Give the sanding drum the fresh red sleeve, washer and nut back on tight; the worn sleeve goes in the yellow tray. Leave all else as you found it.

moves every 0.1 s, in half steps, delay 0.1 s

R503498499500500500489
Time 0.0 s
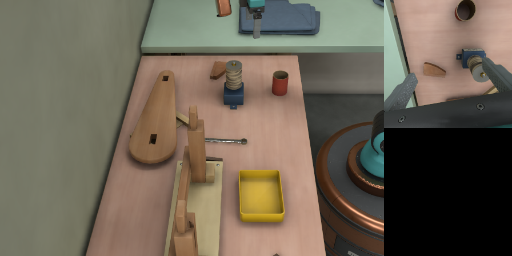C542 R541704596500600500511500401110

R496500492500516500500
R487502479500540500486
R476504467500564500500
R470506458500580500487
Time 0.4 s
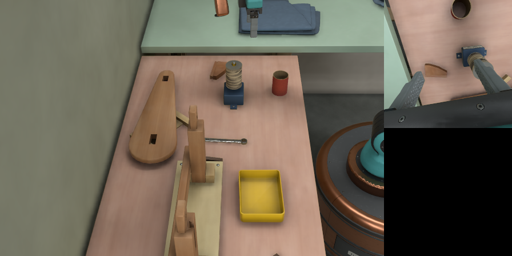C542 R540705594500600500498500400085

R469506457500588500500
R467506456502592501488
R467508456502592501500
R467510456499592502487
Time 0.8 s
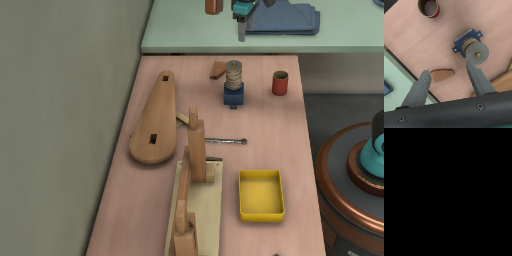C542 R534706587500600500450500413060

R469512457499592502500
R469514457500592500489
R470516458500592500500
R470520458500592500495
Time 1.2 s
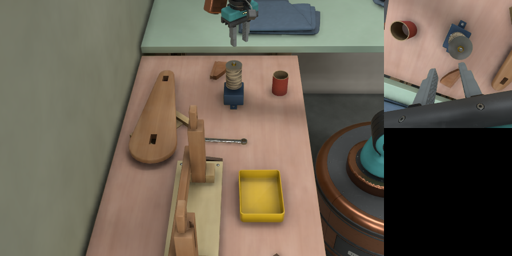C542 R528708580500600500413500451036

R476526464500586500500
R480532472500574500500
R488526482500554500500
R494514491
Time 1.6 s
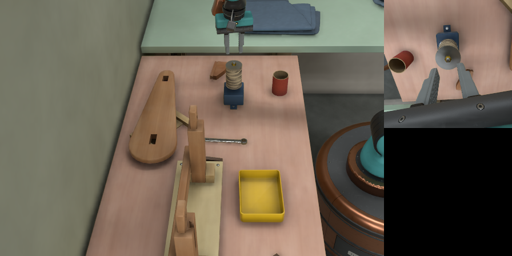C542 R524713575500600500400500497031

hold
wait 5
R504496498
hold
hold
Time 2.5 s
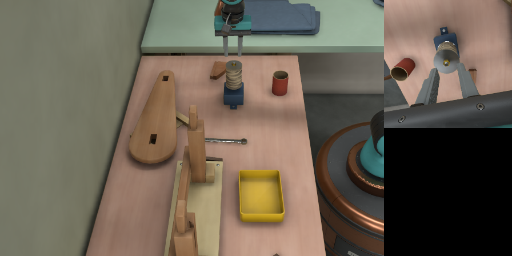C542 R523715574500600500400500506031

hold
R503498499500504500497
R504504501500516500500
R506512502499532502500
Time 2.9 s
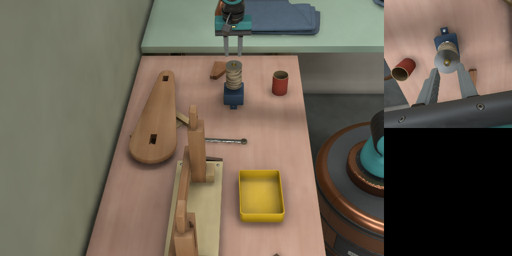C542 R524714574500600500400500507028

R506518502499544502500
R506522502500548500497
R505524503500550500500
R503528502500548500500
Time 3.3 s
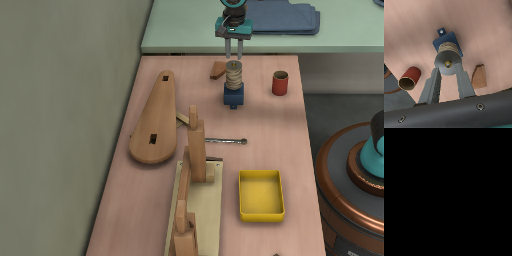C542 R524718574500600500405500531025

R502528501500548500500
R503528499500542500500
R501518498502530501500
hold
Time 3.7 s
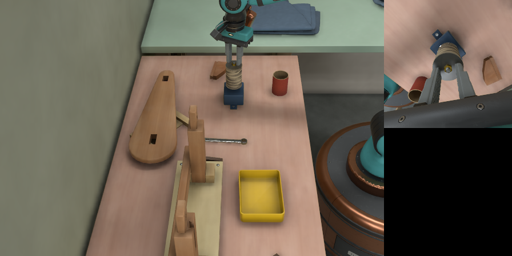C542 R524723574500600500416500555025

hold
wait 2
R503500499
R503502499498500499475
hold
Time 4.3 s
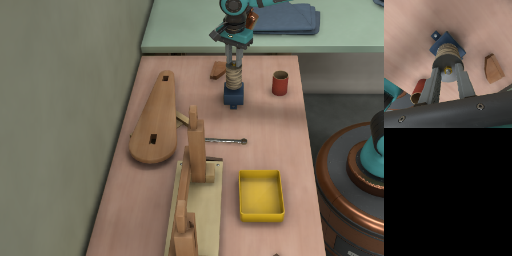C542 R524724574499600500419499558025

hold
R503500499
R503500499500494500500
R503500499500456500500
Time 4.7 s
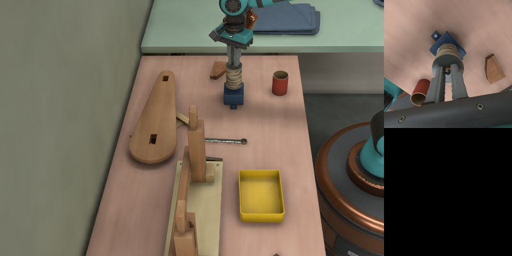C542 R524724574500600500419500558011

R503500499500412500500
R503500499500380500500
R503500499500366500500
R503500499500362500500
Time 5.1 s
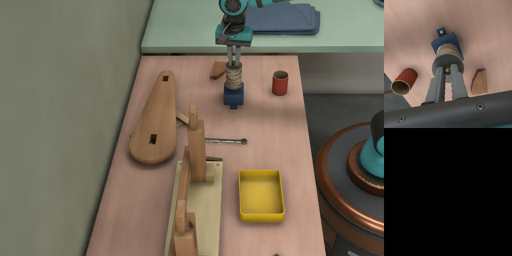C542 R524724574500600500401500513011

R503500499500360500500
R503500499500360500500
R503500499500360500500
R503500499500360500500
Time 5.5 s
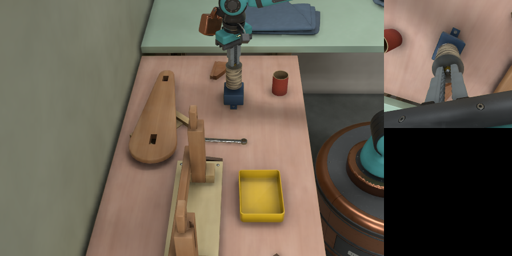C542 R524724574500600500422500438011

R503500499500360500500
R503500499500360500500
R503500499499360502500
R503500499499360502500
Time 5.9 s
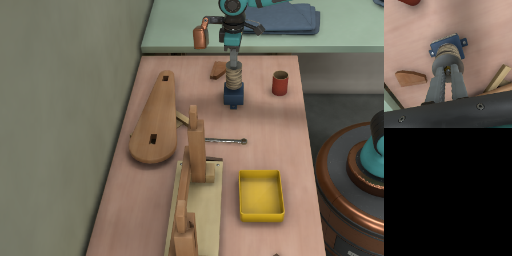C542 R524724574500600500491500400011

R503500499500360500500
R504500501500360500500
R504500501500360500500
R504500501500360500500
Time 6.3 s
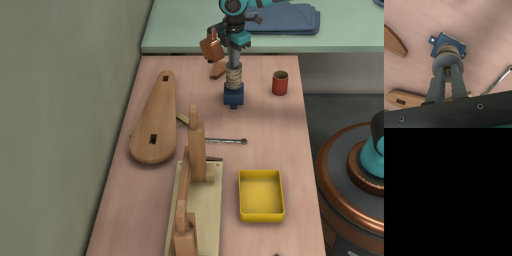C542 R524724574500600500566500425011

R504500501500360500500
R504500501500360500500
R503500499500360500500
R502500501500360500500
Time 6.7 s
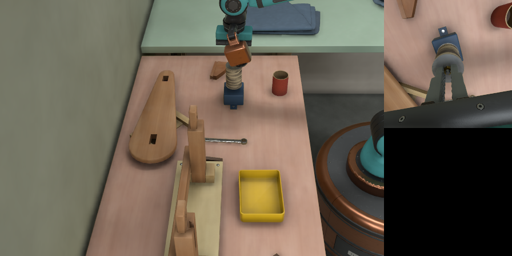C542 R524724574500600500600500496011

R502500501500368500500
R502500501500406500500
R502500501500448500500
hold
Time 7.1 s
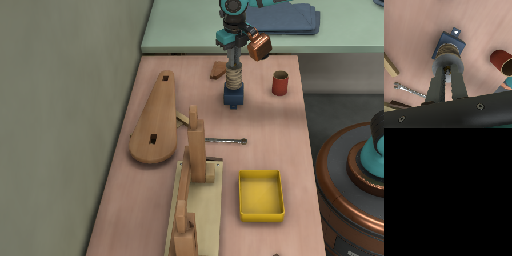C542 R524724574500600500581500559011

hold
hold
hold
R502500501500500500510
hold
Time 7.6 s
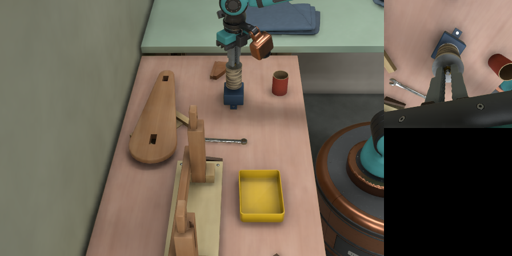C542 R524724574500600500578500563011

hold
hold
R503498499500524500500
R503498499500568500500
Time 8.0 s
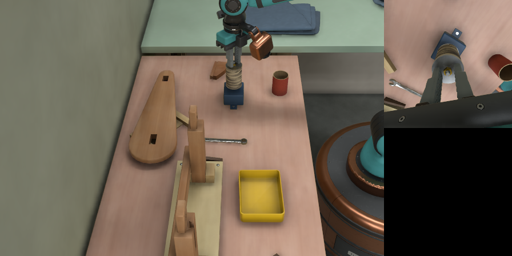C542 R524724574500600500578500563021

R503498499500606500500
R503498499500628500500
R503498499500636500500
R501498498500638500500
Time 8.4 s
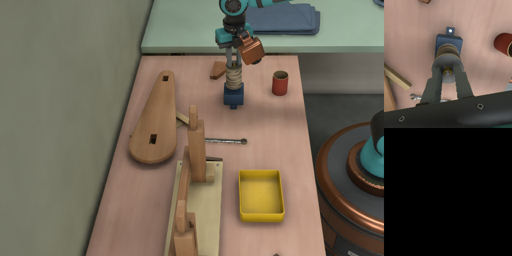C542 R524724574500600500598500518021

R501496498500638500500
R501496498500638500500
R503498499500638500500
R503498499500638500500
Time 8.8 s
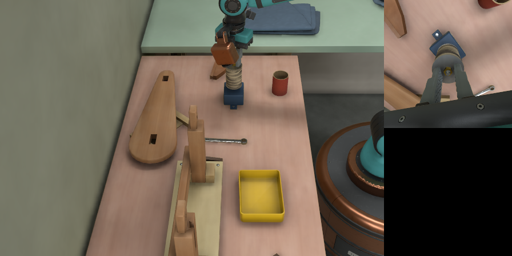C542 R524724574500600500581500442021

R503498499500638500500
R503498499502638501500
R503498499502638501500
R501498498502638501500
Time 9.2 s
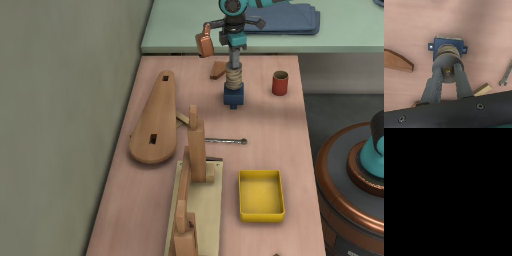C542 R524724574500600500514500401021

R501496498500638500500
R501498498500638500500
R503498499500638500500
R503498499500638500500
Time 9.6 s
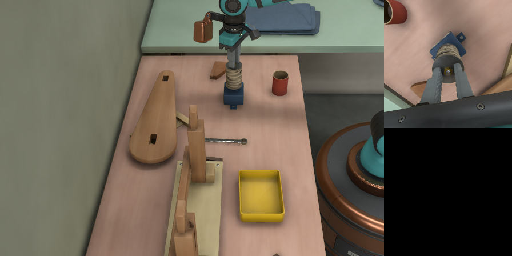C542 R524724574500600500447500415021

R503496499500638500500
R500498500500638500500
R500498500500638500500
R500498500501638498500
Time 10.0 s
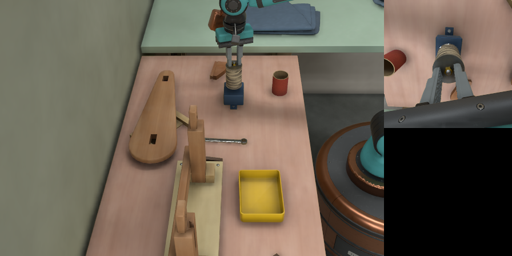C542 R524724574500600499401500490021

R503498499501638498500
R503498499501638498500
R503498499500638500500
R501498498500638500500
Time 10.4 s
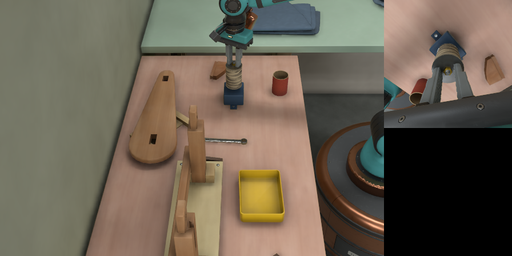C542 R524724574500600500424500564021

R501498498500614500500
R501498498500572500500
hold
hold
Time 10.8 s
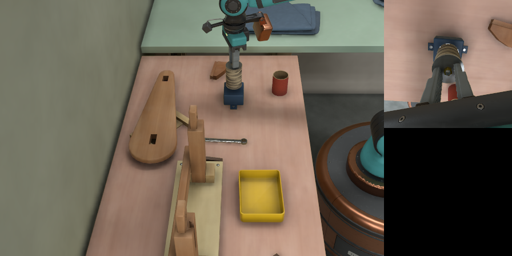C542 R524724574500600500477500597021

R503496499500500500479
hold
hold
R503498499500500500500
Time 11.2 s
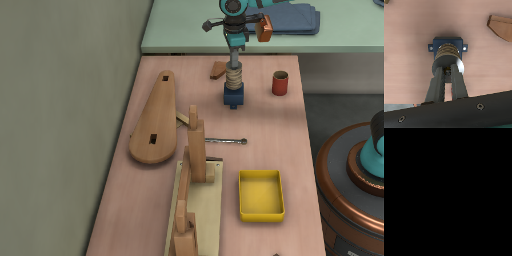C542 R524724574500600500485500599012

R503496499500476500500
R503496499500434500500
R503496499500394500500
R503496499500372500500
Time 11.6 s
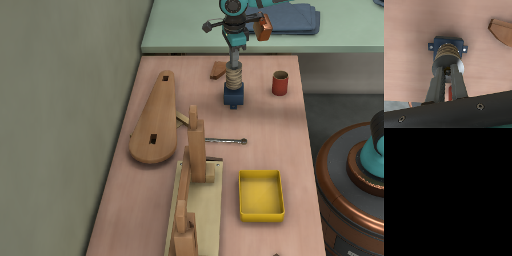C542 R524724574500600500472500596011

R503496499500364500500
R503496499500362500500
R503496499500362500500
R503496499500362500500
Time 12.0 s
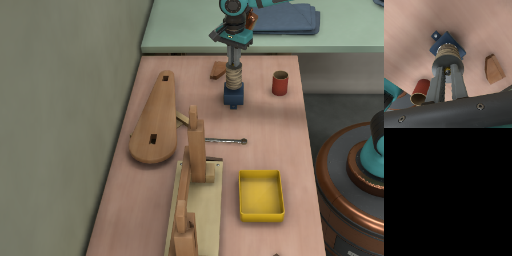C542 R524724574500600500413500550011

R503496499500362500500
R503496499500362500500
R503496499500362500500
R503496499500362500500
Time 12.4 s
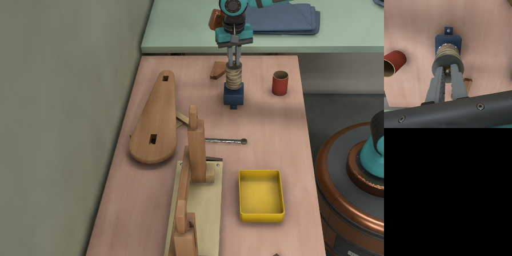C542 R524724574500600500404500472011

R503496499500362500500
R503496499500362500500
R503496499500362500500
R503496499500362500500
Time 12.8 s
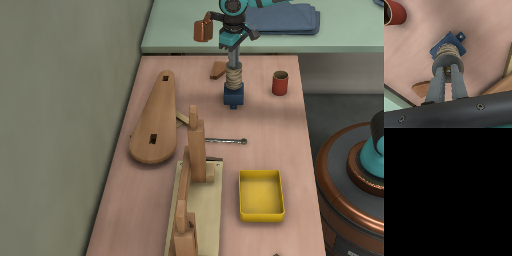C542 R524724574500600500454500411011

R503496499500362500500
R503496499500362500500
R503496499500362500500
R503496499500362500500
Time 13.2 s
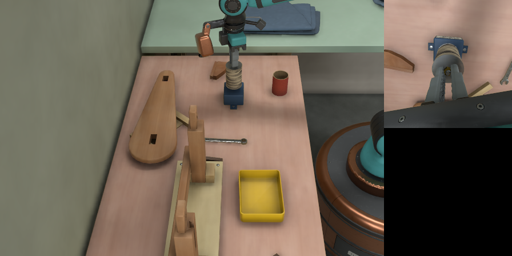C542 R524724574500600500532500405011

R503496499500362500500
R503496499500362500500
R503496499500362500500
R503496499500362500500
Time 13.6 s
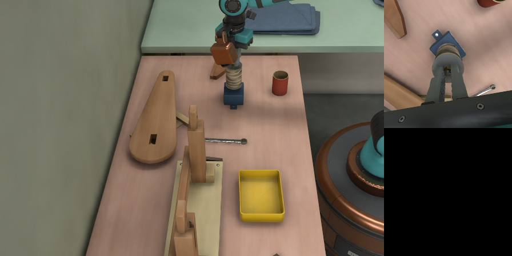C542 R524724574500600500590500457011

R503496499500362500500
R503496499500362500500
R503496499500386500500
R503496499500428500500
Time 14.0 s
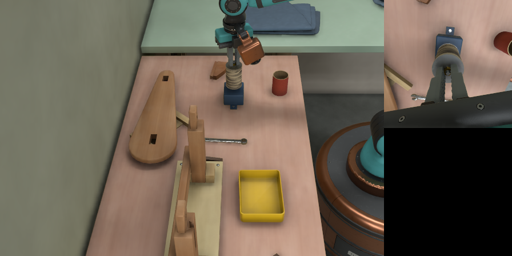C542 R524724574500600500593500536011

hold
hold
hold
hold
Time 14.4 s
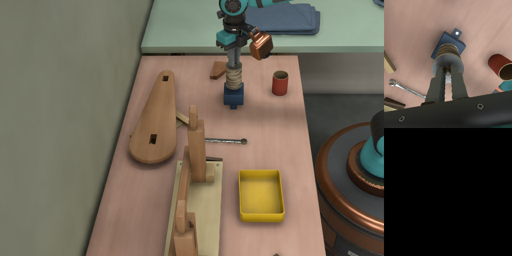C542 R524724574500600500578500563011

R503498499500500500510
hold
hold
hold
